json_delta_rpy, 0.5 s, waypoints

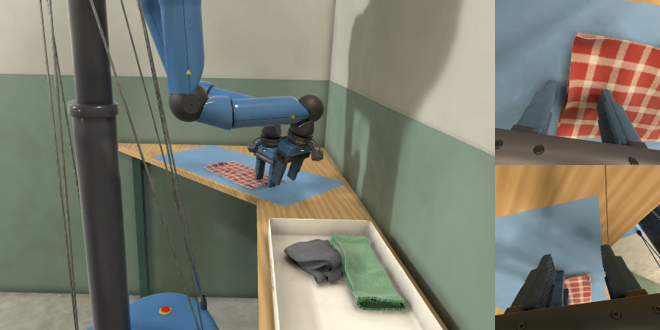R 377 -196 872, -11 33 -94, -95 -32 0, 57. L 390 -50 817, -3 14 -99, -25 96 14, 52. Base. Camera -195 -1195 1241, 40 87 -28, 91 -41 2

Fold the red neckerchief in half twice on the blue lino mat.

{"right": {"position": {"x": -0.5, "y": 0.0, "z": 0.5}, "rotation": {"roll": -0.2, "pitch": 0.0, "yaw": 0.0}}, "left": {"position": {"x": -1.7, "y": 5.4, "z": -4.9}, "rotation": {"roll": -0.1, "pitch": -0.1, "yaw": 0.0}, "grip": 0.38}, "base": {"forward": -0.1, "left": 0.0, "turn_left": 0.0}}
